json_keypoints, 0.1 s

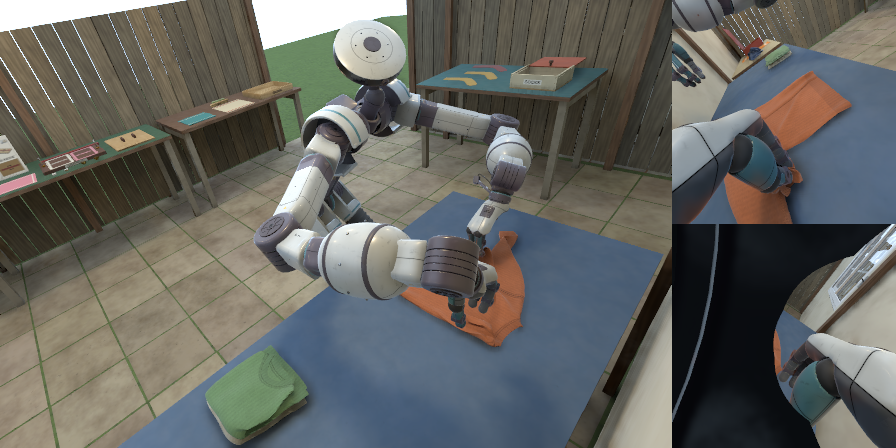R 668 -598 212, 0 1 -100, 25 97 1, 41, tips 22 27 153, 30 89 154, 6 89 154. L 587 -178 38, 0 -1 -100, 21 98 0, 0, tips 21 -47 154, 28 -64 155, 5 -61 154. Base. Camera 787 -1140 828, -52 65 -56, 83 54 -15
{"right": {"points": [668.1, -599.4, 332.5, 660.2, -628.0, 212.3, 675.5, -568.9, 212.7], "thumb": [21.5, 27.2, 153.1], "index": [29.7, 88.6, 154.5], "middle": [5.6, 88.6, 154.3]}, "left": {"points": [586.3, -176.9, 158.5, 588.9, -167.8, 38.4, 584.7, -187.3, 38.5], "thumb": [20.5, -47.2, 153.8], "index": [28.3, -64.4, 155.3], "middle": [5.5, -61.4, 153.7]}, "base": [0.0, 0.0, 0.000]}

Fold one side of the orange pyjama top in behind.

{"right": {"points": [668.0, -599.6, 332.2, 660.1, -628.3, 212.0, 675.4, -569.1, 212.4], "thumb": [21.6, 27.3, 153.2], "index": [29.6, 89.4, 154.3], "middle": [5.6, 88.7, 154.3]}, "left": {"points": [581.3, -183.4, 179.7, 584.1, -174.5, 59.7, 579.3, -193.9, 59.8], "thumb": [25.0, -78.4, 141.1], "index": [28.9, -42.1, 145.3], "middle": [6.9, -53.6, 149.2]}}
